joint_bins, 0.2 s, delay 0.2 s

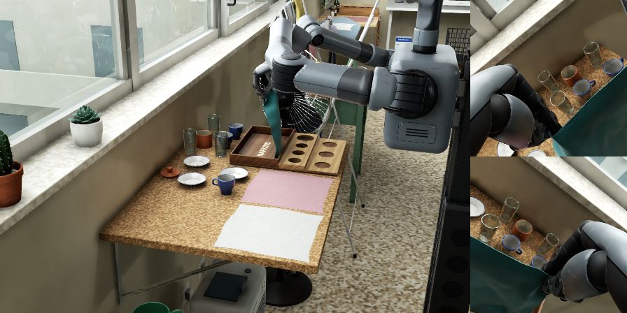R joints 10 73 4 125 67 -78 35, 536 -341 248, -1 8 -100, 100 5 0, 0, tips 13 46 123, 24 49 125, 6 55 125, -13 48 121. L joints 93 20 -65 80 -123 85 -104, 529 -181 250, -1 -7 -100, -100 5 0, 0, tips 7 -47 121, 23 -39 120, 6 -57 128, -13 -47 121. Torso joints 737. Base. Camera 91 1618 794, 27 -88 -39, -96 -29 0

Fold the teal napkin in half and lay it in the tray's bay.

130 126 121 124 124 132 127 0 128 128 128 128 128 128 128 128 128 128 128 128 126 127 125 125 126 124 127 0 128 128 128 128 128 128 128 128 128 128 128 128 128 128 128 128
